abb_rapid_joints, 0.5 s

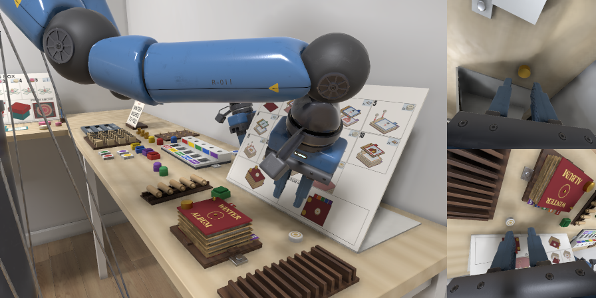R joints 12 36 55 28 -103 -73, 605 -226 113, -11 49 -86, -88 35 32, 24. L joints 9 12 85 16 -84 -52, 559 228 48, 25 -23 -94, 68 73 0, 34. Torso joints 794. Base. Camera 532 -716 317, -6 96 -26, 100 6 -2
T_ROB_R: MoveAbsJ [12.4,36.3,54.6,28.1,-103.3,-73.0], vmax, fine, tool0;
T_ROB_R: g_MoveTo 23.6;
T_ROB_L: MoveAbsJ [8.7,11.5,84.7,15.6,-83.8,-51.6], vmax, fine, tool0;
T_ROB_L: g_MoveTo 34.4;
Set_torso [794.3];
Set_base [0.0,0.0,0.0];

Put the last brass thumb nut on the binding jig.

T_ROB_L: MoveAbsJ [8.8,11.9,80.0,15.8,-79.7,-53.1], vmax, fine, tool0;
Set_base [-0.1,0.1,0.0];
